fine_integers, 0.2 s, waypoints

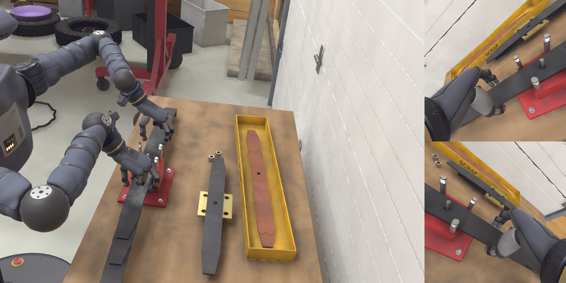R 489 -13 106, 2 3 -100, 100 2 2, 55, tips 15 11 125, 23 81 126, 7 81 126, -11 43 56, -22 42 51. L 482 238 106, 1 -3 -100, -100 -2 -1, 55, tips 15 -11 124, 25 -81 126, 6 -81 126, -10 -43 56, -22 -42 51. Base. Camera 731 -982 892, -4 85 -53, 99 10 8
48870,-1273,10565,-21906,-22334,-541,5493,1477,1136,12468,2343,8138,12580,682,8121,12587,-1053,4258,5602,-2218,4182,5103,48210,23819,10605,22377,-21849,512,5459,1512,-1129,12449,2461,-8114,12567,595,-8061,12582,-1001,-4274,5621,-2205,-4156,5085,0,0,0

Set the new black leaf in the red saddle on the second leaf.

48870,-1273,12565,-22072,-22203,-568,6369,1482,691,12462,2343,8582,12572,681,8494,12584,-1053,4058,6202,-2218,4082,5403,48210,23819,12605,22267,-21962,505,6446,1513,-690,12443,2459,-8486,12561,591,-8487,12578,-1001,-4074,6221,-2205,-4056,5484,12,0,3
